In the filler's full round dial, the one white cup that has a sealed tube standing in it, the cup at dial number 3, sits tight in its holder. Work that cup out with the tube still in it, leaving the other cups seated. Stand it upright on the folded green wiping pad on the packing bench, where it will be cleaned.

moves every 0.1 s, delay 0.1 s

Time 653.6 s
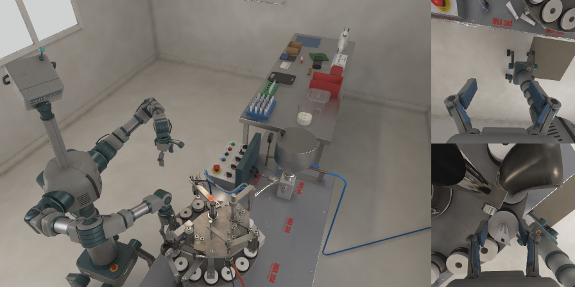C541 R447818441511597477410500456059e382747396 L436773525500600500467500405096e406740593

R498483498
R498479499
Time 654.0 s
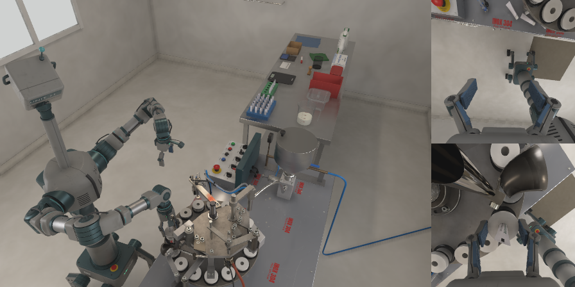C541 R447810441511597477410500456059e381743396 L436773525500600500467500405096e406740593

R478472496500493500500
R466475492500489500500
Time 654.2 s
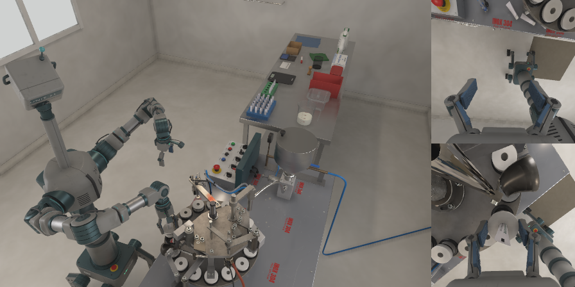C541 R445804441512597477411500454059e379740395 L436773525500600499467500405096e406740593

R458480488500486500500
R457485481500484500500
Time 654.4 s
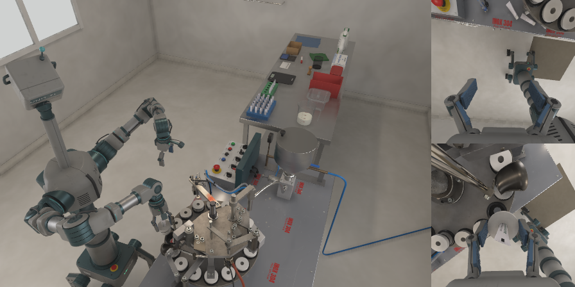C541 R438798440514597478415501447059e374736390 L436773525500600499467500405096e406740593

R461488475499484501500e479492480
R466491474499485501500e480494483
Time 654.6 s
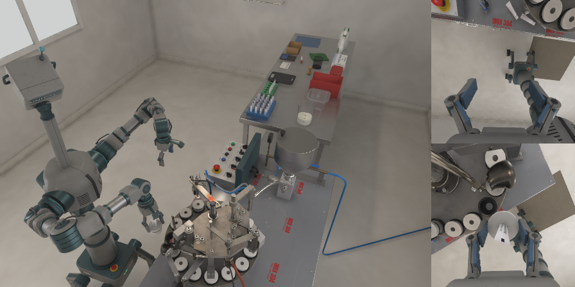C541 R429794437518596480422501437059e367735382 L435773525500600499467500405096e406740593

R472493476500487501500e483497486
R479495481500491501500
